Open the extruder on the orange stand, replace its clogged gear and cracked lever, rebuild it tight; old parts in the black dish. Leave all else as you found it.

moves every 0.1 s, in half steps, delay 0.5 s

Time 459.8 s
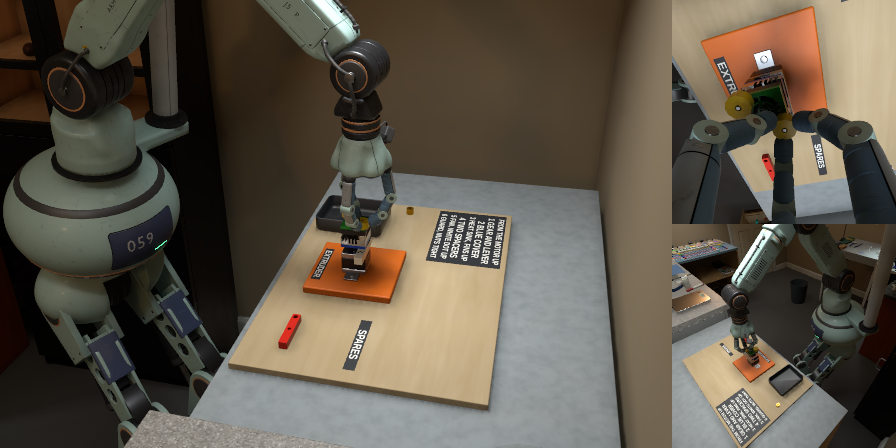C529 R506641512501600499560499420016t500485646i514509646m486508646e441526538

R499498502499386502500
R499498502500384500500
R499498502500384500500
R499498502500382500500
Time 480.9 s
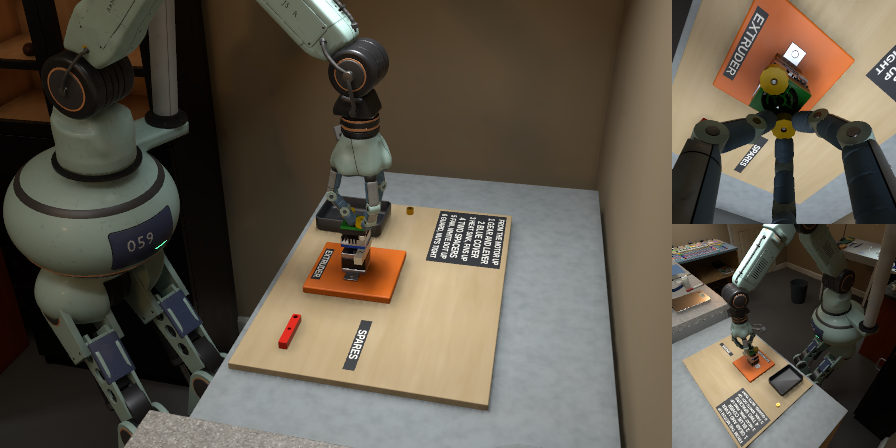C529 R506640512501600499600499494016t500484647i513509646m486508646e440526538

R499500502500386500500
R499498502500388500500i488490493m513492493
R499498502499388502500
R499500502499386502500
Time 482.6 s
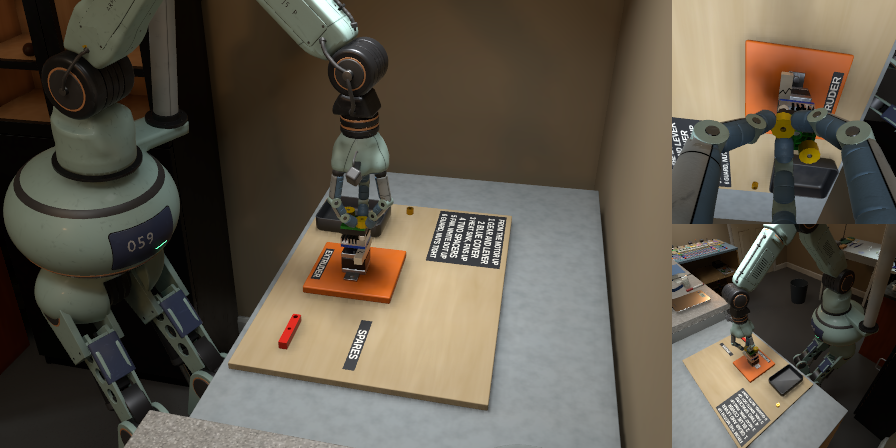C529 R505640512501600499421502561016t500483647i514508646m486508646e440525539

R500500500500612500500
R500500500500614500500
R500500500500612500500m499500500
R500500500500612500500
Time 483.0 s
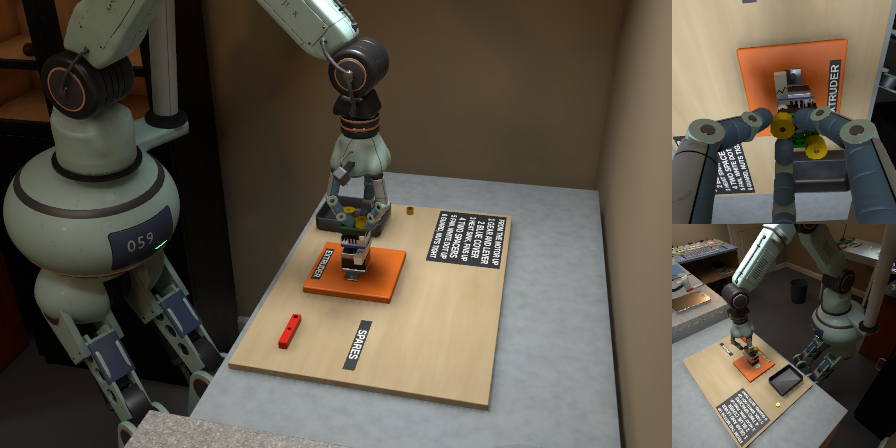C529 R505640512501600500443501582024t500479647i517509646m483510646e440526538

R500500500500614500500
R500500500500614500500
R500500500498610499500i501500500
R500500500498610499500
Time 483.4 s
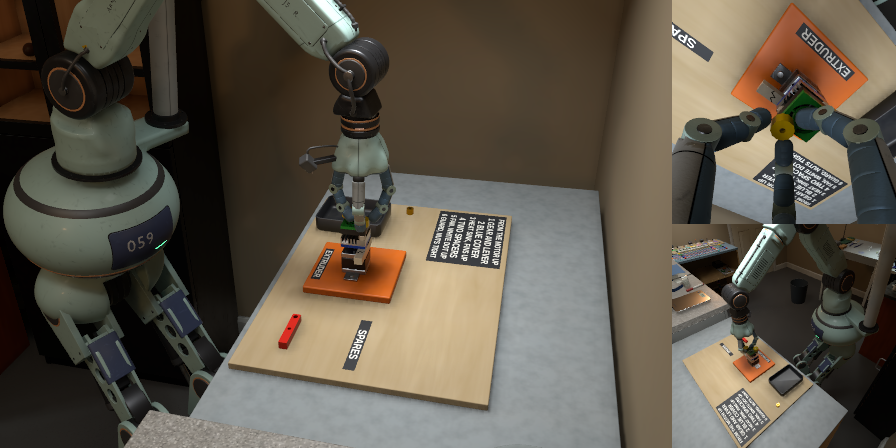C529 R505640512501600500521500598026t500479647i518510646m482510646e440526539

R500500500501612498500
R500500500501612498500
R498500499500612500500
R500500500500612500500
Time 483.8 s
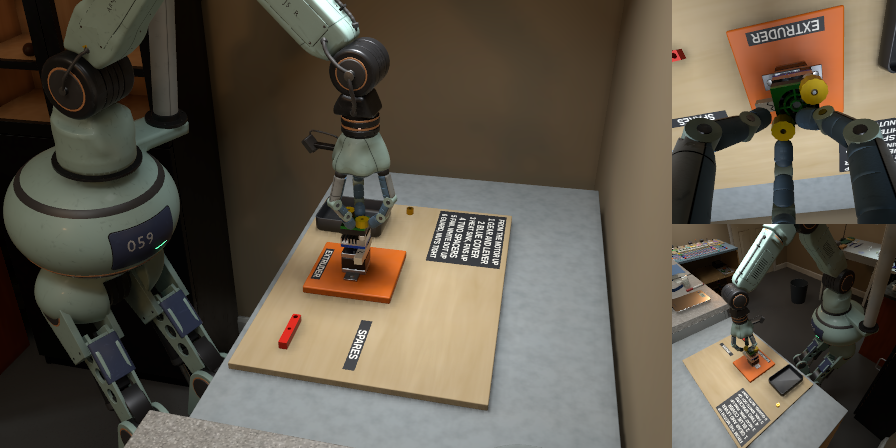C529 R505640512500600500588500547026t500479647i518510646m482510647e440526538

R500500500500610500500
R500500500500610500500
R500500500498610499500
R500500500498610499500
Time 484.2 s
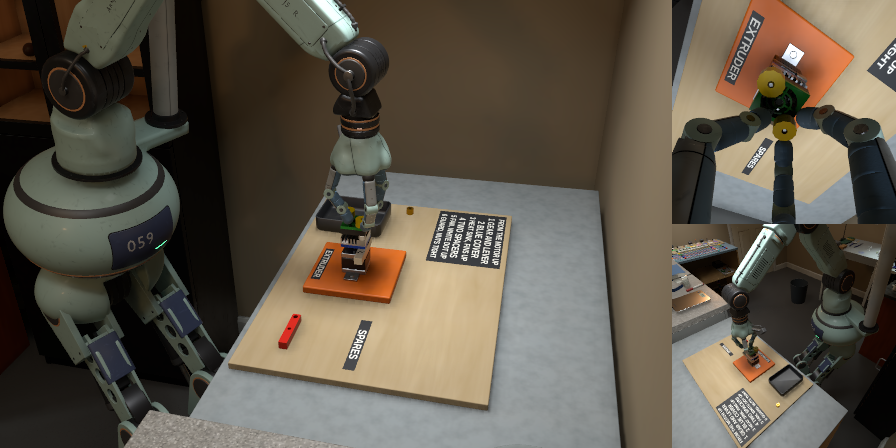C529 R505640512501600499594499466027t500479647i519510646m482510647e440526539

R500500500501610498500
R500500500501612498500
R500500500500612500500
R500500500500614500500
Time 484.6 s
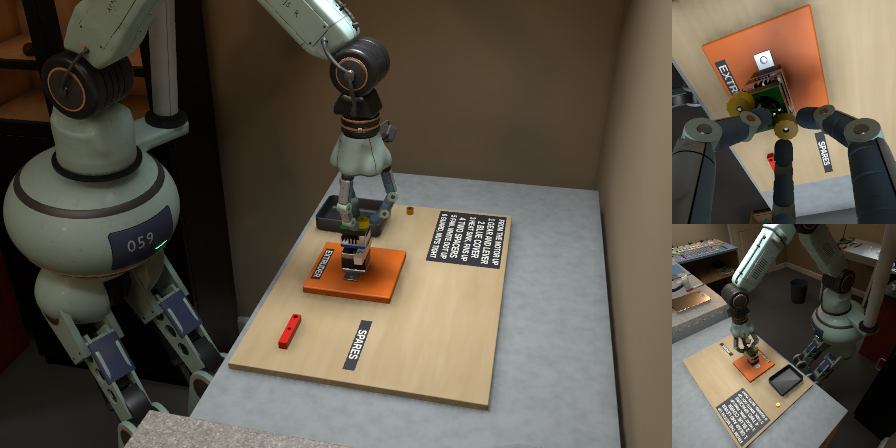C529 R505640512500600500536500407027t500479647i519510646m482510647e440526538

R500500500498612499500
R500500500498612499500
R500500500500604500500
R500500500500562500500
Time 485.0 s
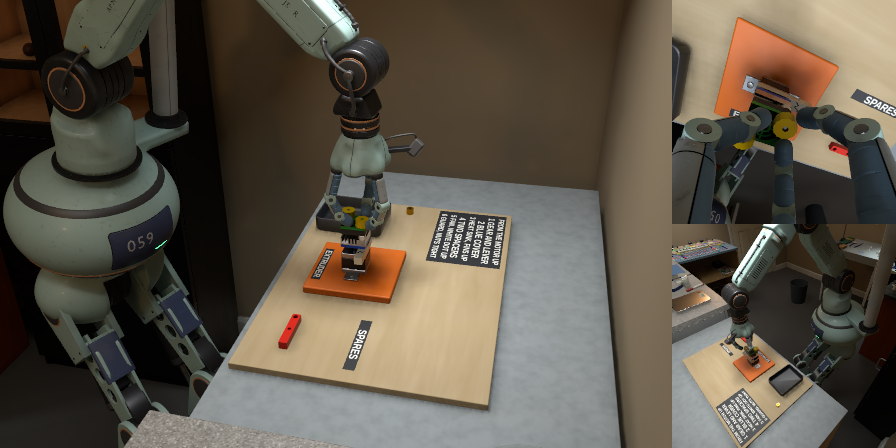C529 R505640512501600500455500411027t500479647i519510646m482510647e440526538

R500500500500522500500
hold
hold
R500500500500496500500t500506500i496498500m504498500
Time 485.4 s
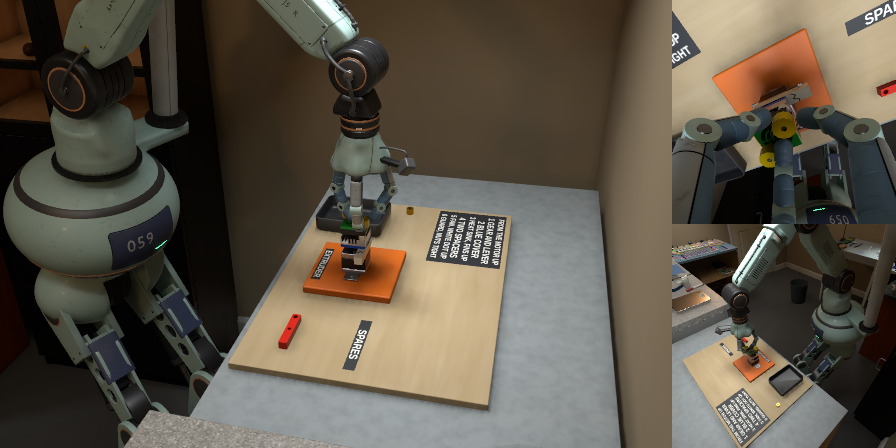C529 R505640512501600499403501477027t500479647i519510646m482510647e440526539

R500500500500492500500
R500500500500482500500t500506500i496498500m504498500
R500500500500468500500t500500499i496498500m504498500
R498500499500436500500i500501500m502499500
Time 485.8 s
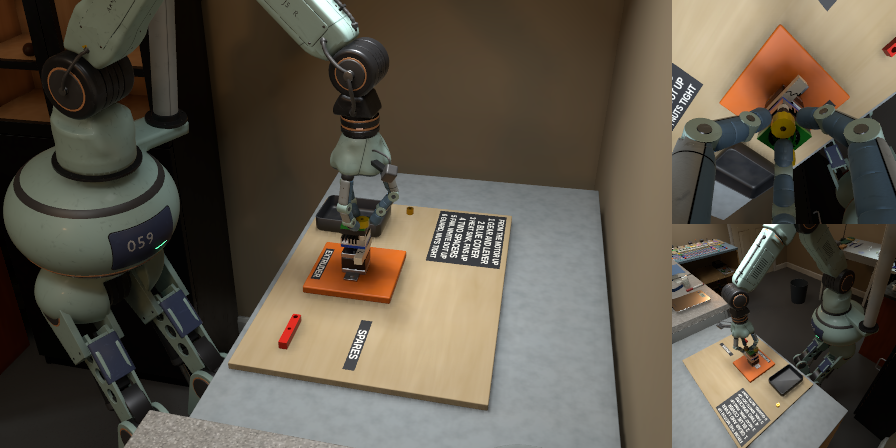C529 R505640512501600500400501504026t500479647i519510646m482510646e440526538

R498500499500404500500t500507497i495497497m505497497
R500500500500392500500t500512496i491493495m510495495
R500500500501388503500t500515494i487491492m513493492
R498500499501388503500i488490493
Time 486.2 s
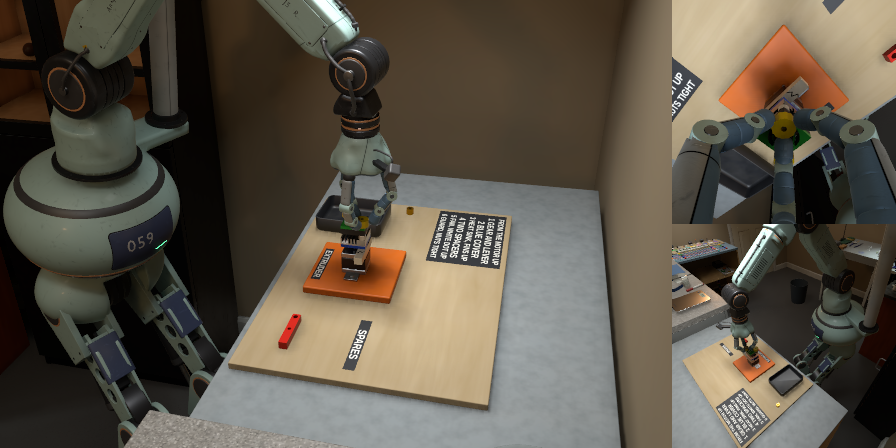C529 R506640512501600500400501497020t500482648i516509647m485508647e440526538

R499500497500390500500t500512495
R499498497501388498500
R501498498500388500500
R501500498500390500500
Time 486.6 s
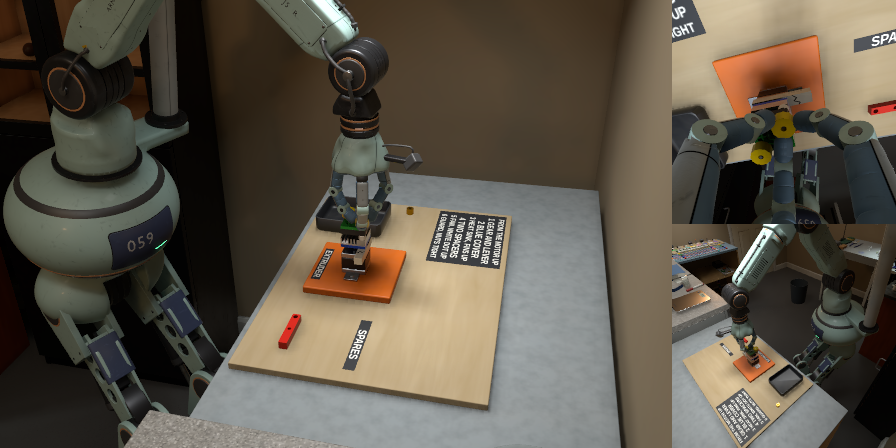C529 R505640512501600500421501438017t500483647i514509646m486507646e440526538

R500500500500388500500
R500500500499388502500
R502500501499390502500
R502498501502390501500
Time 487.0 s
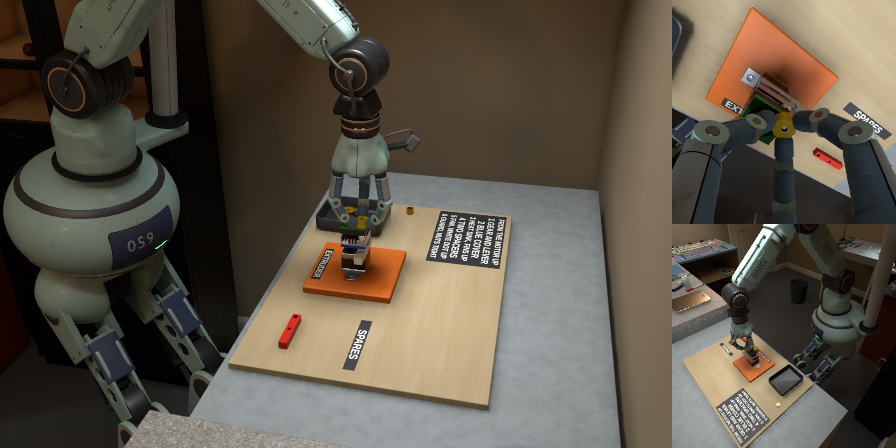C529 R505640512501600500495500400016t500484647i514509646m487507646e440526538

R502498501502388501500
R502500501500388500500
R502500501500386500500
R502498501500388500500
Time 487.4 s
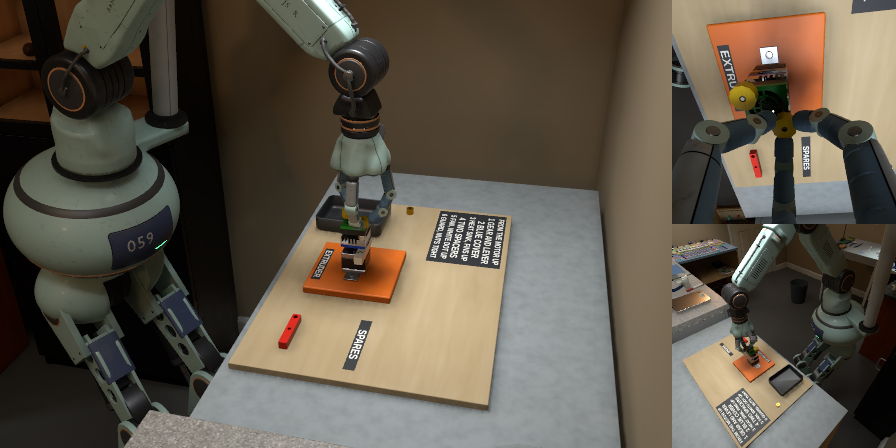C529 R505640512501600499572499431016t500484647i514509646m487508646e440526538

R501498503500388500500
R499500502500390500500
R499500502500388500500
R499500502500388500500
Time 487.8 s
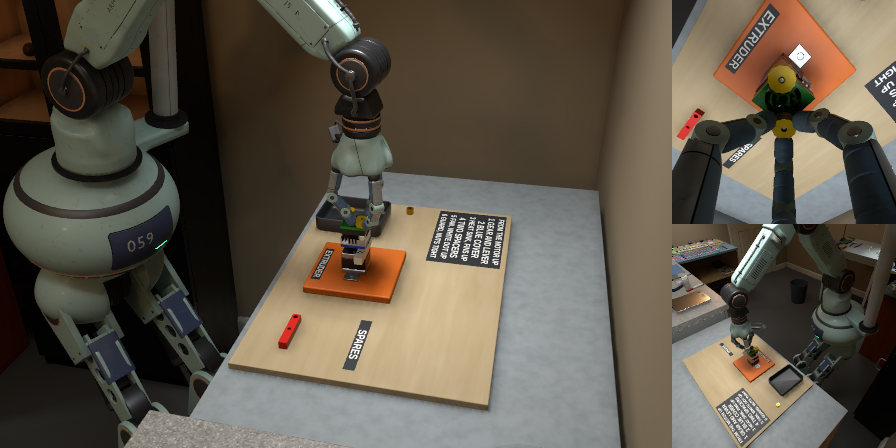C529 R506640512500600500600500507016t500484647i514509646m487507646e441526538

R499500502500388500500
R499500502501388503500
R499500502501388503500i489490493m511493494
R499500502500388500500
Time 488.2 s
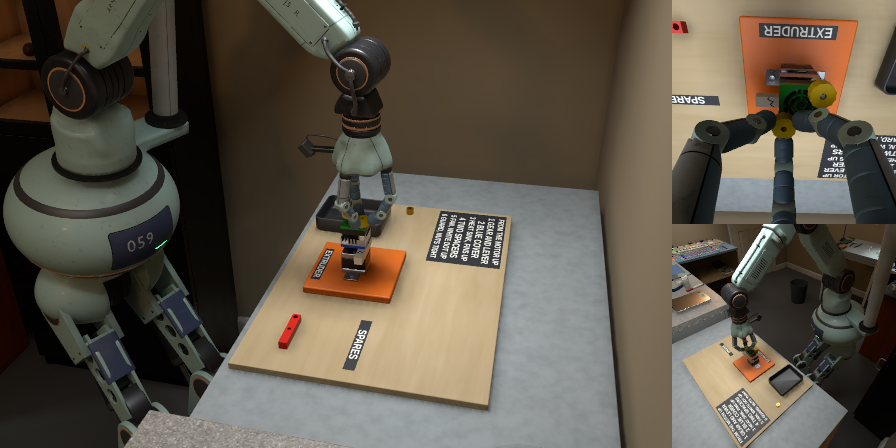C529 R506640512501600500560500580016t500484647i514509646m487507646e440526538

R497500501501398498500
R497500501500438500500
R500500500500476500500
hold
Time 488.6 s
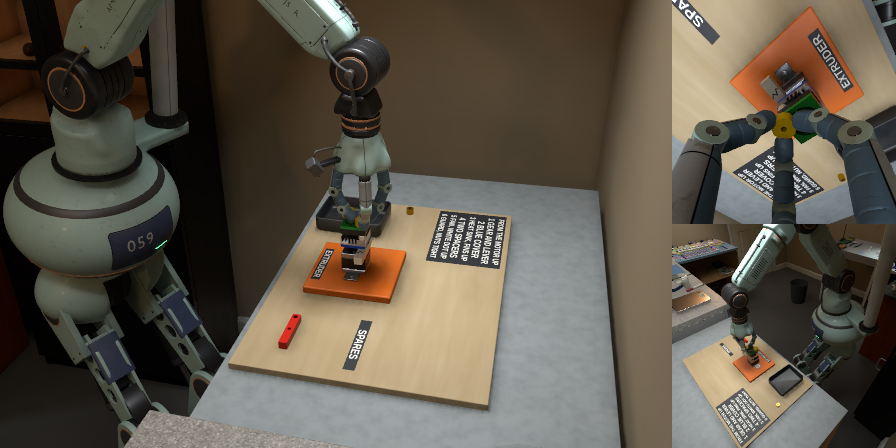C529 R506640512500600500479500598016t500484647i514508646m487507646e440526538

hold
hold
R499496502
R497494501
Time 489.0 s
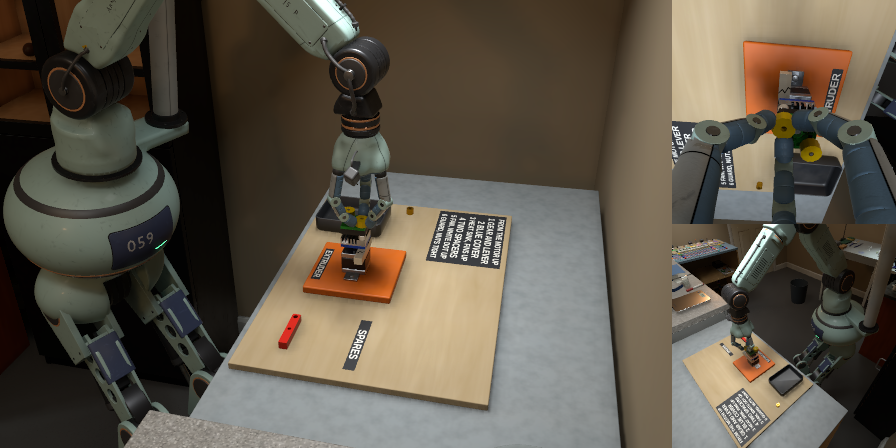C529 R506640512501600499422501562016t500483647i515508646m487507646e440526539

R498492499
R500492500
R500492500
R500490500
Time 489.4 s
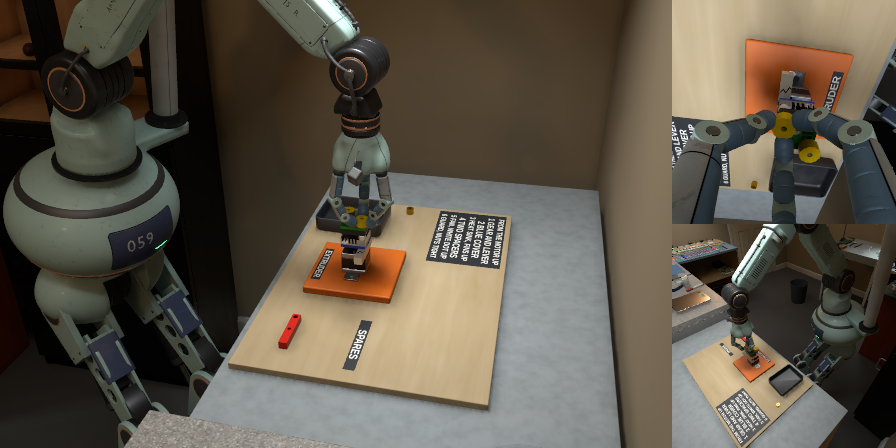C529 R506640512501600500420501560016t500484647i515508646m487507646e440526539

R500488500
R500488500
hold
hold
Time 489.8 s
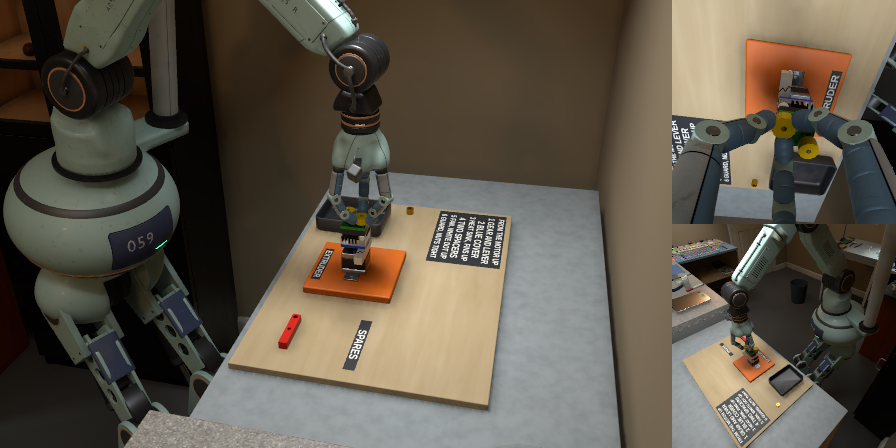C529 R506639512501600500420501560016t500483647i515508646m487507646e440525539

R498500499500502500500
R496494491500510500500
R493490477500518500500
R487496456500528500500t500513494m510492495
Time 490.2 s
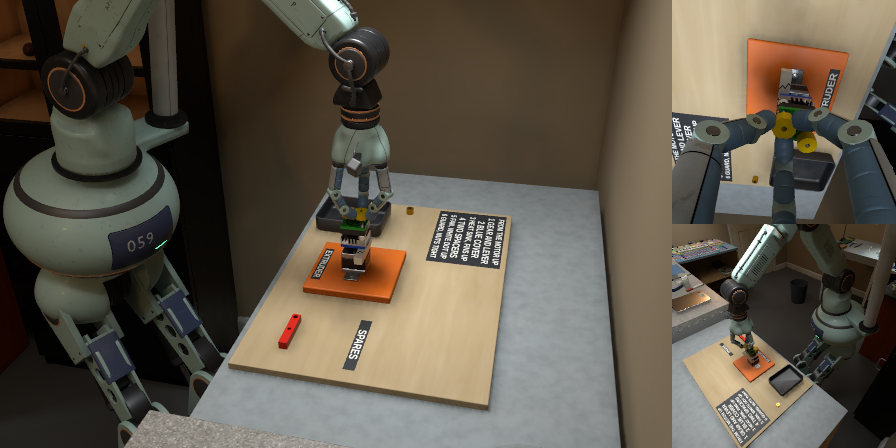C529 R505636512501600500420501560016t500483647i515508646m487507646e439524539

R482504439500538500500
R477514424500548500500
R474524415500556500500
R471532411499560502500
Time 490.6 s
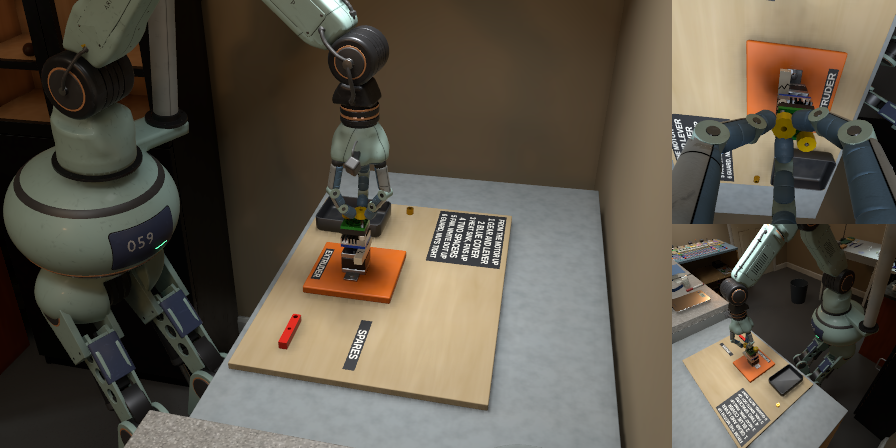C529 R505636512501600500422501563016t500483647i515508646m487507646e438524539

R471536411499562502500
R473544412498562499500
R474550415498562499500
R475556423498558499500
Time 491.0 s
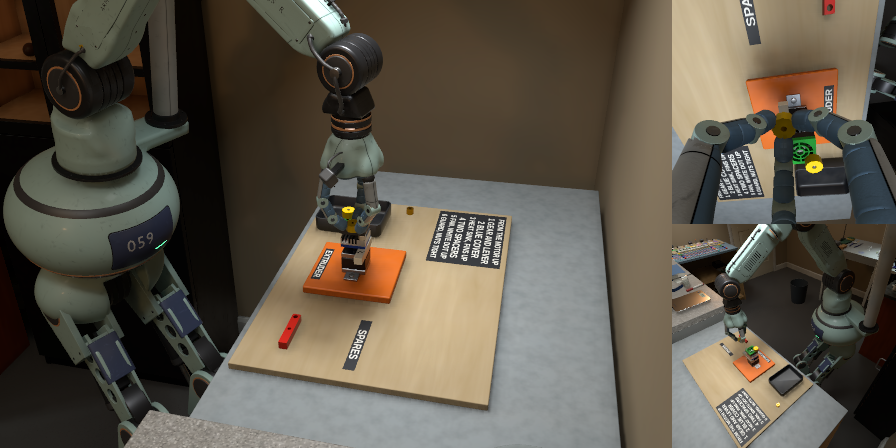C529 R501636499501600500443501582016t500484647i515508646m487507646e437525534

R478562429500554500500
R482562446500544500500
R487560464497534501500
R495546482497520501500
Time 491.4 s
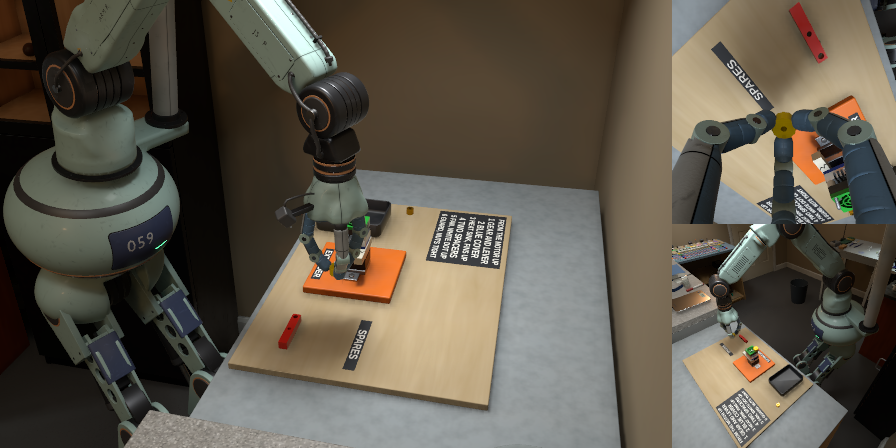C529 R495644479500600500487500599016t500484647i515508646m487507646e439532523

R500534493498510499500
R499526497
R499520502500502500500
R499512502
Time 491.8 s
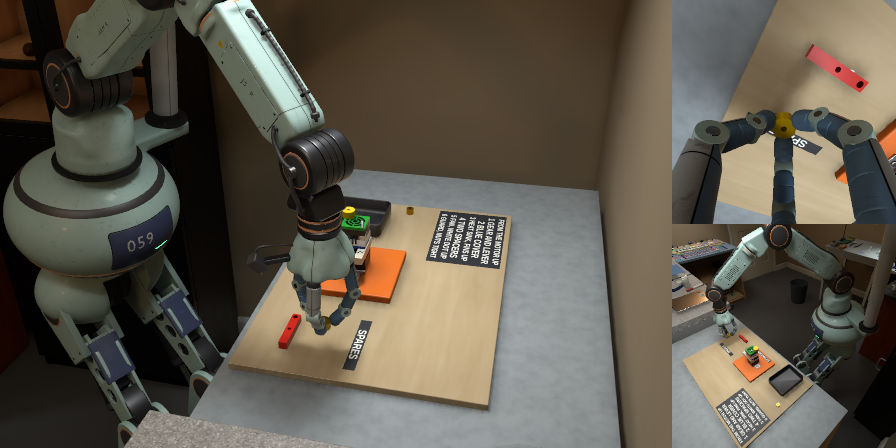C529 R490658464500600501528499596016t500484647i515508646m487507646e441543512

hold
hold
hold
Rt500507497i494495497m505496497
